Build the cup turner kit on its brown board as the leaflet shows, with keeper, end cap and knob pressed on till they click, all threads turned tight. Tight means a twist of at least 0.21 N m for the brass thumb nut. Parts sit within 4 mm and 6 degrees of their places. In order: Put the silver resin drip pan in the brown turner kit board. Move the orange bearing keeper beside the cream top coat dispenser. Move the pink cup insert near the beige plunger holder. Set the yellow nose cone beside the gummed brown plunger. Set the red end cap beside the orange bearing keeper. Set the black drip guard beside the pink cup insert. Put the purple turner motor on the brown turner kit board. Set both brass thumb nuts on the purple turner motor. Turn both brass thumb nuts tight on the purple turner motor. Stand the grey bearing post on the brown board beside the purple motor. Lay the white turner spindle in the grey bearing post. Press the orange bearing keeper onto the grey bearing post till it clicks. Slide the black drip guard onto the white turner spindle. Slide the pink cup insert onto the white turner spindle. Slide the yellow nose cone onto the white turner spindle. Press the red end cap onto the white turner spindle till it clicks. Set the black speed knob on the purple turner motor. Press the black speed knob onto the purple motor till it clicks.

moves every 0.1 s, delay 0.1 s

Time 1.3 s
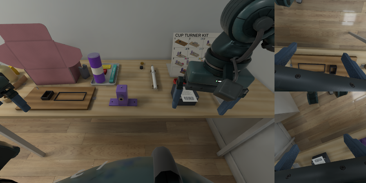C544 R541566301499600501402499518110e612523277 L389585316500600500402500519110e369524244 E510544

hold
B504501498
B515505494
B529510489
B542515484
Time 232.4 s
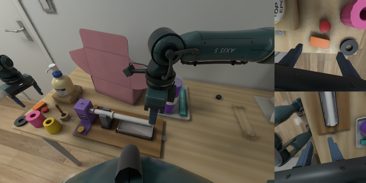C544 R516579304498600493524507597036e593527306 L363618354500600500459500409084e386543285 E497544

R560496527503500498500 L501500500
R556499530502500498500
R551500529502500499500
R540501522502500499500
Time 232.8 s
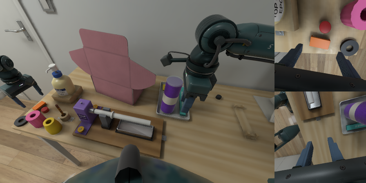C544 R541576313499600498525503597036e613529291 L363618354500600500459500409084e386543285 E497544

R527501516502500499500
R513500508
R504500503
hold
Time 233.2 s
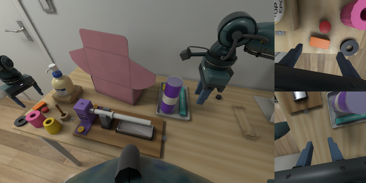C544 R554576320499600500525500597036e619532284 L363618354500600500459500409084e386543285 E497544

hold
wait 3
R499500500
hold
hold
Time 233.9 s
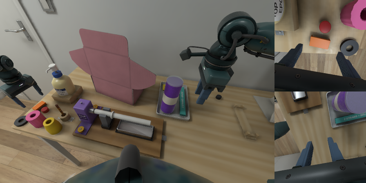C544 R554576320500600500525500597036e619532284 L363618354500600500459500409084e386543285 E497544

hold
L502511500
L503522500
L502528500
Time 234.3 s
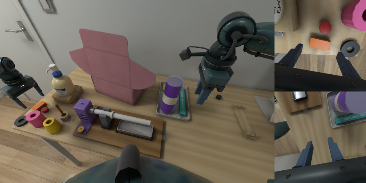C544 R553576320500600500525500597036e619532284 L364621354500600500459500409084e386544286 E497544

L502527500
L501522500
L500514500
L500507500
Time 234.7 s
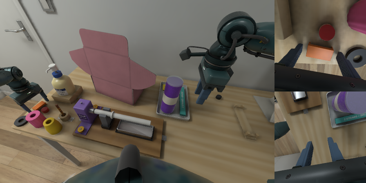C544 R553576320500600500525500597036e619532284 L364631354500600500459500409084e389550288 E497544

hold
hold
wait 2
L500500500500500500460
L500500500500500500460
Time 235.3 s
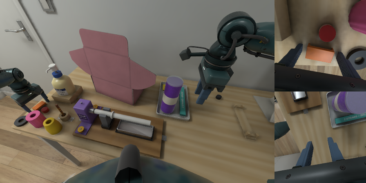C544 R553576320500600500525500597036e619532284 L364632354500600500459500409084e390552288 E497544

L500500500500500500460
L500500500500500500460
L500500500500500500460
L500500500500500500490
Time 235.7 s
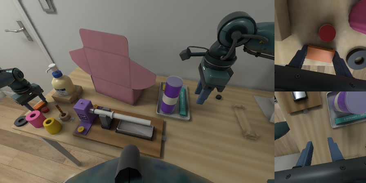C544 R553576320500600500525500597036e619532284 L364632354500600500459500409059e390552288 E497544

L500500500500500500490
L500500500500500500490
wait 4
L500486500
L500470499500502500500
L501453495500507500500e482466486
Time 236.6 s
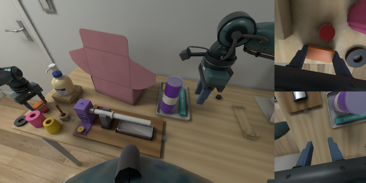C544 R553576320500600500525500597036e619532284 L364628354500600500459500409058e389550287 E497544

L503445489499513500500
L507442485499518500500
L513443483499522500500
L522451481499527499500
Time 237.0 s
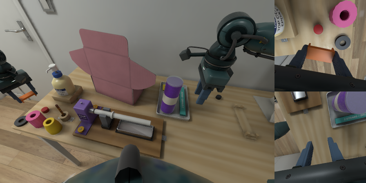C544 R553576320500600500525500597036e619532284 L366605349499600500440500420058e380536278 E497544

L531462480499530499500
L537473480499532499500e490489477
L540481480499533500500e493491483
L542486481499533500500e495494487
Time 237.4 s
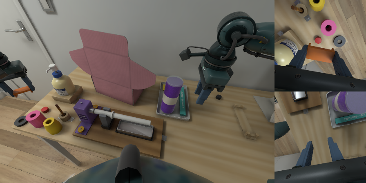C544 R553576320500600500525500597036e619532284 L380590340500600500411500454058e374529267 E497544

L542488482499533499500e497495491
L543490484499533499500
L544492485499533499500
L545493487500532499500
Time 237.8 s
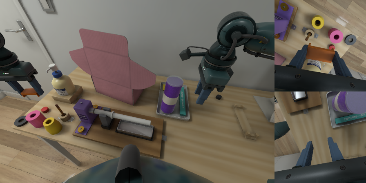C544 R553576320500600500525500597036e619532284 L398584333499600500400499503058e373526263 E497544

L545494489500532499500
L547496491499533500500
L548498492499532500500e511491518
L548500493499532499500e513490520
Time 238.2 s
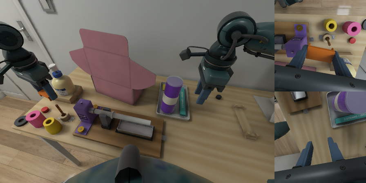C544 R553576320500600500525500597036e619532284 L418582328499600500413500550058e374525266 E497544

L547500495500532499500e515492522
L548501496500532499500e518493525
L548501496500532499500e521494526
L548503496500532500500e523495527
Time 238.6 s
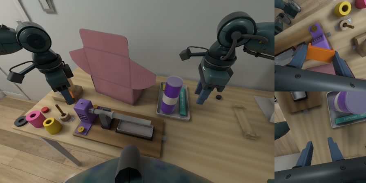C544 R553576320500600500525500597036e619532284 L439583326500600499446500584058e381521276 E497544

L547505496500532500500e526497528
L548510497500532499500e529499529
L547515499500532499500
L543521500500529500500
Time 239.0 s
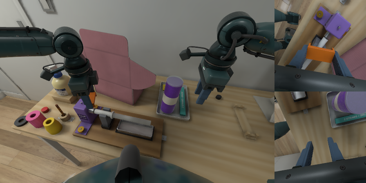C544 R553576320500600500525500597036e619532284 L460586324500600499492501600058e393520288 E497544

L537526500500525500500
L524526500500516499500
L511521500500507499500
L503512500
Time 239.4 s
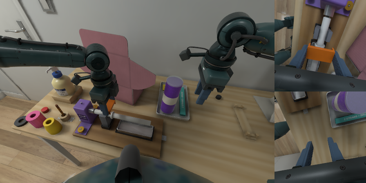C544 R553576320500600500525500597036e619532284 L473597324500600499524501597058e405526299 E497544

L501504500
hold
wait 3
L499500500
hold
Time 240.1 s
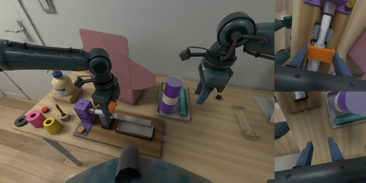C544 R553576320500600500525500597036e619532284 L473598324500600499524501597058e405526299 E497544

L499500500
hold
hold
L489503502e492499495
L479507504e485501491
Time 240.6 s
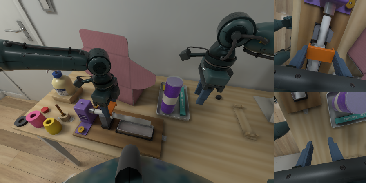C544 R553576320500600500525500597036e619532284 L473598324500600499524501597058e405526299 E497544

L480509504500500499500
L487509503
L493508502
L498507501
